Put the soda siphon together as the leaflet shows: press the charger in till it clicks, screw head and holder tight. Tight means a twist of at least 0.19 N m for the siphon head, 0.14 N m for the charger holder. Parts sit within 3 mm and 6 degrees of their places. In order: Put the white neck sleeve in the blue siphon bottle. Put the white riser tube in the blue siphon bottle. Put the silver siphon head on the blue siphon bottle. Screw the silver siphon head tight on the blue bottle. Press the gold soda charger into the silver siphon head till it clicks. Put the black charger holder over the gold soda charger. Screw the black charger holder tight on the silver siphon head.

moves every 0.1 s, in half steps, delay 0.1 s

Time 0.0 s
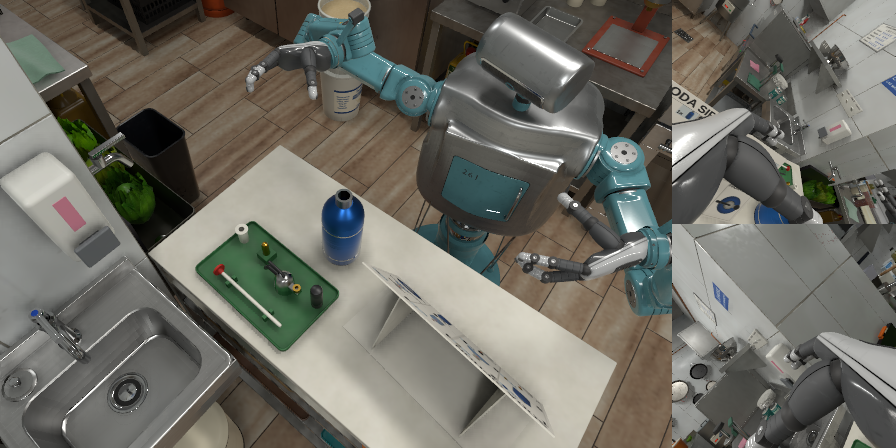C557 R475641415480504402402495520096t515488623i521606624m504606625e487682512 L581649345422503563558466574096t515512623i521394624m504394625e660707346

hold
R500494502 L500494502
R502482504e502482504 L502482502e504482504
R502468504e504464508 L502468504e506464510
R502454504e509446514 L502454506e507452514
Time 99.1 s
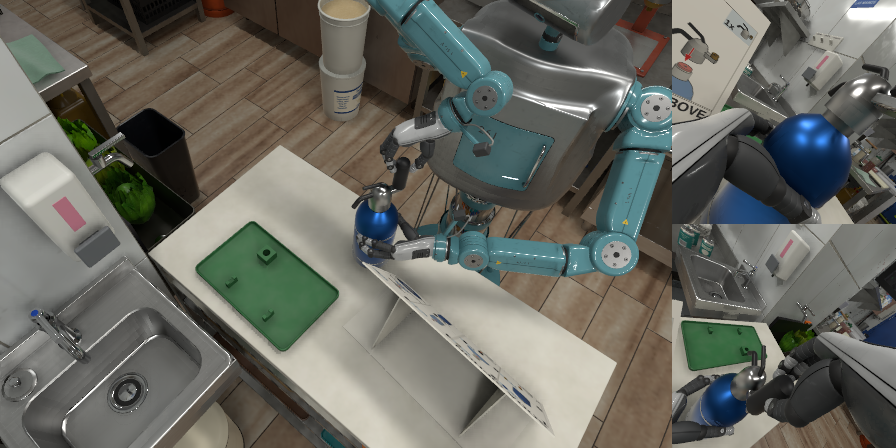C557 R534678401491600500403491521023t515528624i524566625m507566624e519610450 L525725395432512572573499569094t515509624i521400625m504401627e647713372

R498500498500600500500
R498500498500600500500e530512461
R498500498500592500500t501507498e547500472
R498498498500558502500t501502500i500499500m500499500e543492488
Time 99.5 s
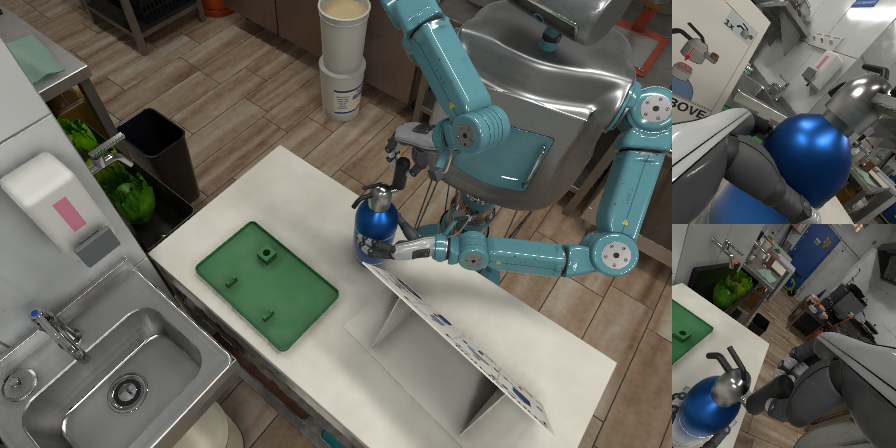C557 R534678401494600507443491582023t514528624i524565625m507566625e530611441 L525725395432512572573499569094t515510624i521400625m504401627e647713372

R500496498500514500500t500499500i500501500m500501500
R500498502500460500500t501499500i500502500m500502500e487494513
R500500502500420500500t500498500i500503500m500502500
R502500502500402500500t500498500m500502500
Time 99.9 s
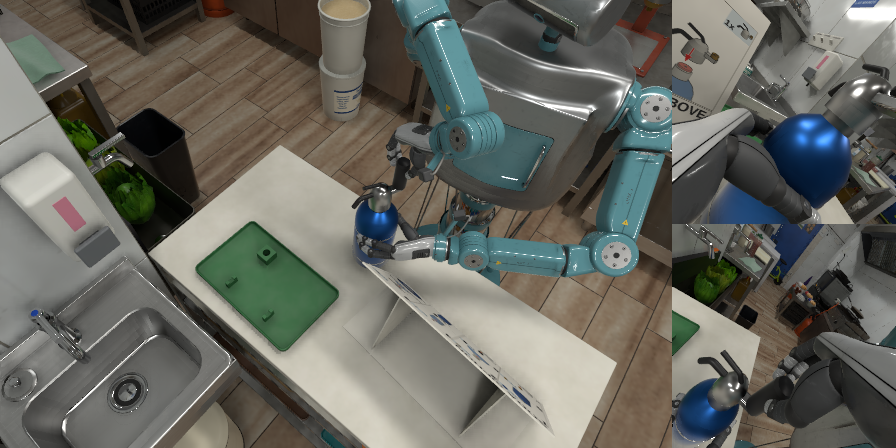C557 R534678401493600506440491580026t515526624i524567625m507568625e534609440 L525725395432512572573499569094t515510624i521400625m504401627e647713371

R502500504500398500500e462486546
R500500504500398500500i500501500m500501500e442496551
R498500502500400498500t500499500i500501500m500501500
R500500502500402498500i499501500m500501500
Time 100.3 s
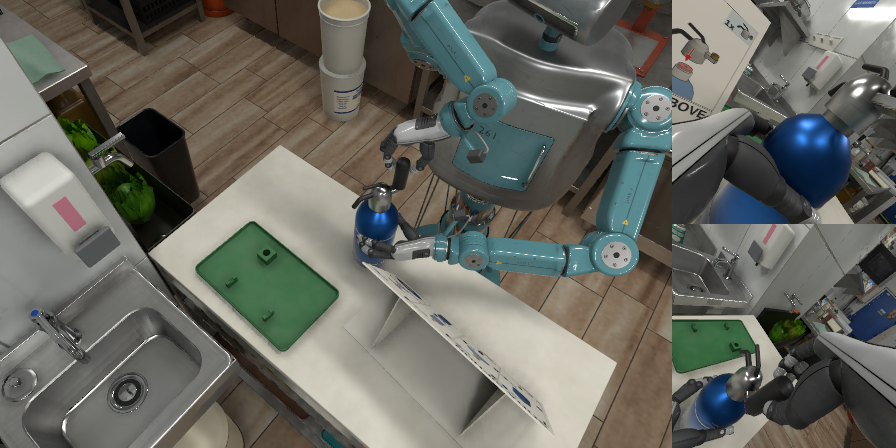C557 R534678401491600500402491517029t515524624i525569625m507569625e526607450 L526725395432512572572499569094t515510624i521400625m504401627e647713372

R500500502500400500500t500499500e417524566
R498498502500400500500i500501500e403546568
R496500502500402500500t501502500i500498500m500498500
R496500502500402498500t501504500i500496500m500495500
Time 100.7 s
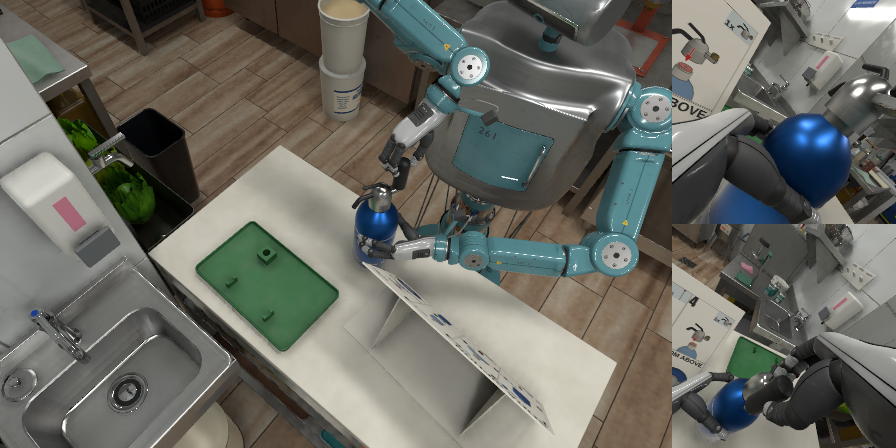C557 R534678401493600494416491446031t515524624i524570625m507570625e509612463 L526725395432512572572499569094t515510624i521400625m504401627e647713371

R496500502500406498500
R496502502500440500500t500503500i500497500e454550554
R500504500500484500500i500499500m499500500
R504504498500528500500t500505499i499497499m499499499
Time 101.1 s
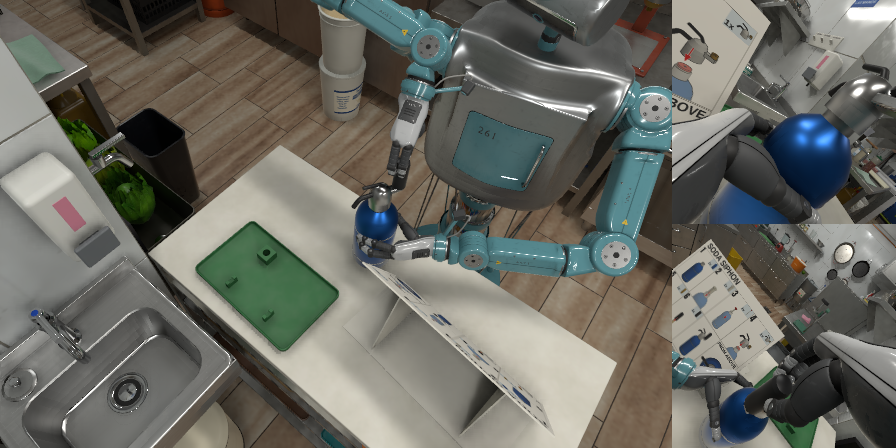C557 R534678402497600491456491411024t515527624i524567625m507566625e493626478 L525725395432512572572499569094t515510624i521400625m504401627e647713371

R502502498500558500500t501508498i499496499m499497499
R502500498500570500500e559442439
R502500498500568500500t502508498i500495499m500496499
R500500500500544500500
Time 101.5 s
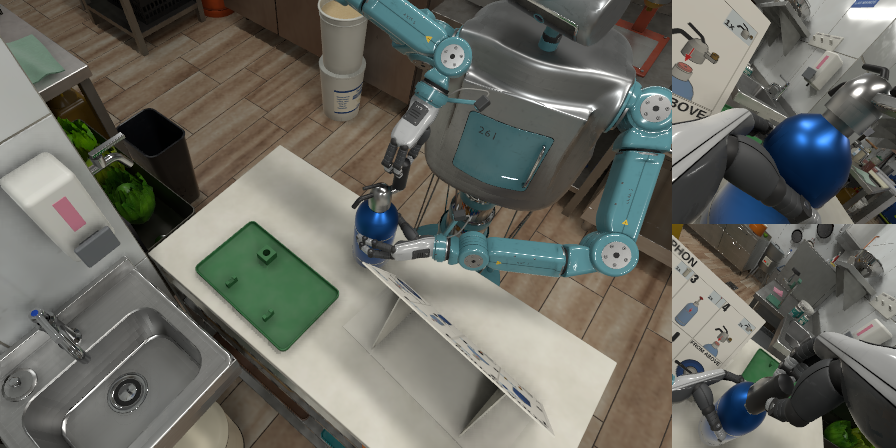C557 R534678401495600493424491435022t514529624i524567625m506565625e500618470 L526725395432512572573499569094t515510624i521400625m504401627e647713371

hold
Rt502508498i499495499
hold
R500500498500506502500t503512497i499493498m500496498
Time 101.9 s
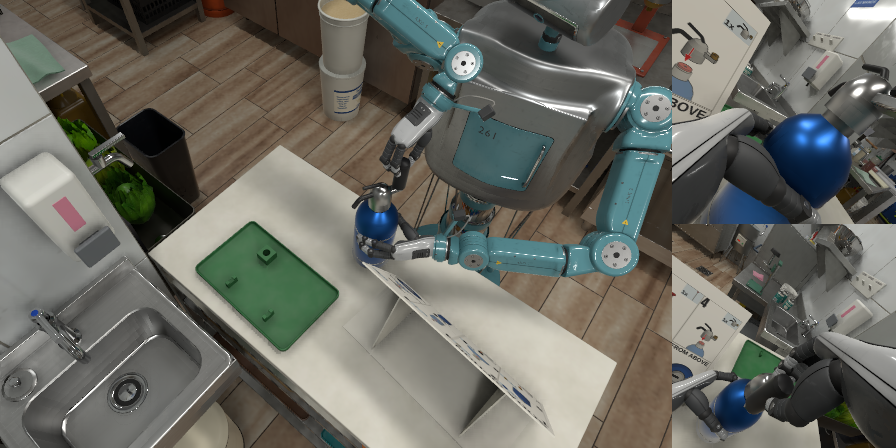C557 R534678402494600494416491446021t514529624i524566625m506564625e505614465 L526725395432512572573499569094t515510624i521400625m504401627e647713371

R500500498500532500500t504521493i498489497m500491497
R500500498500560500500t505529489i498485495m500487495
R502500496500572500500t505529488
R502500496500570500500t505530488i498484495e556484449
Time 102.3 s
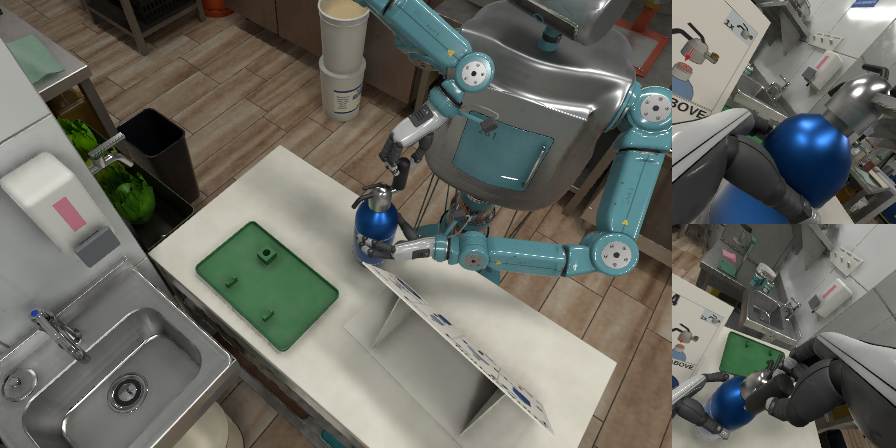C557 R534678401492600496404491472019t514530624i524565625m506563624e510612460 L525725395432512572573499569094t515510624i521400625m504401627e647713371

R500500498500544500500i497484495m499488495
R500500500500516502500
R498500500
R498500498500500500500
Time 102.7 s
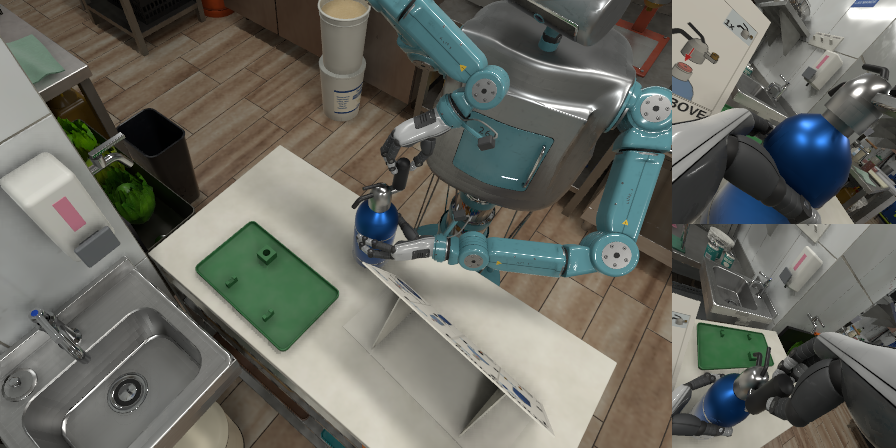C557 R535678401491600498400491498019t514530623i524565625m506563624e518610453 L525725395432512572573499569094t515510624i521400625m504401627e647713371

R500500498500506500500
R500500498500532500500
R500500498500554500500
R500500496500542500500
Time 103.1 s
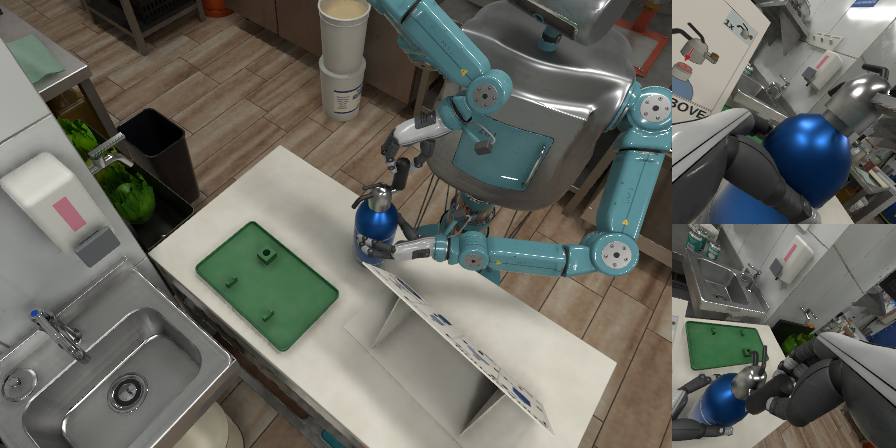C557 R535678401491600499401491514019t514530623i524565625m506563624e519610451 L525725395432512572573499569094t515509624i521400625m504401627e647713371

Lt499462503
Rt507530488
R498500500
R498500498500506500500
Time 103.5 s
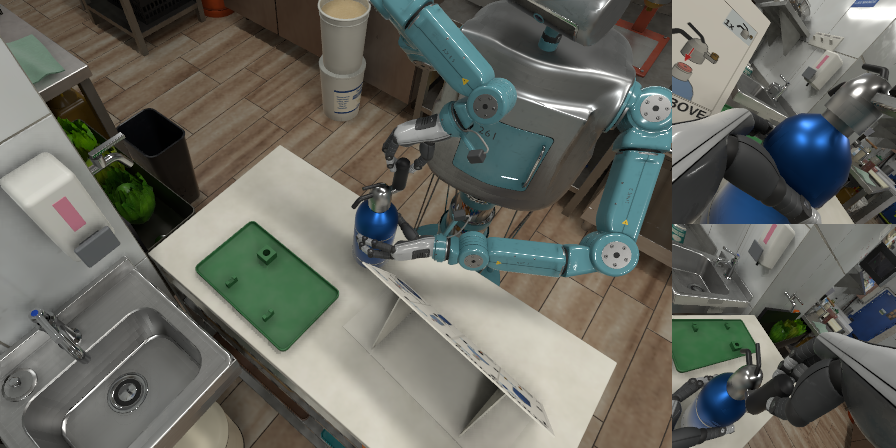C557 R535678401491600501404491526019t514530624i524565625m506563624e522610448 L525725395432512572573499569094t515509624i521400625m504401627e647713371

R498500498500532500500
R498500498500554500500
R500500496500540500500
R498500498500516500500
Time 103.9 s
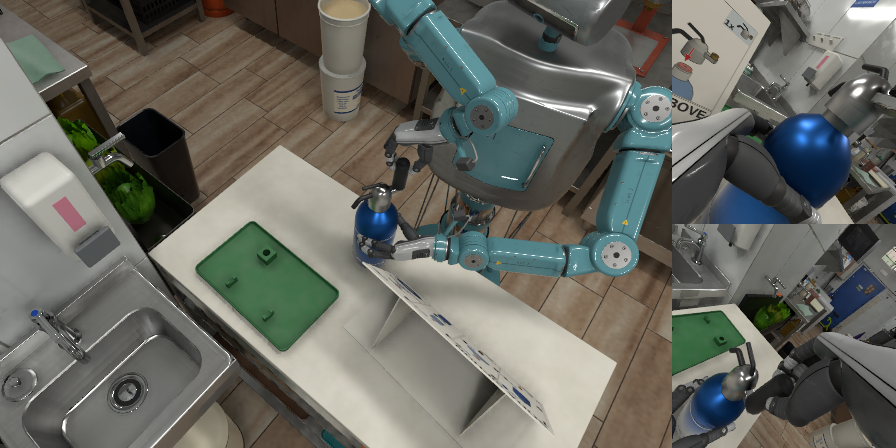C557 R535678401491600503413491549019t514530624i524565625m506563624e524611445 L525725395432512572573499569094t515509624i521400625m504401627e647713371

hold
R498500500
R500500498500504500500
R498500498500520500500
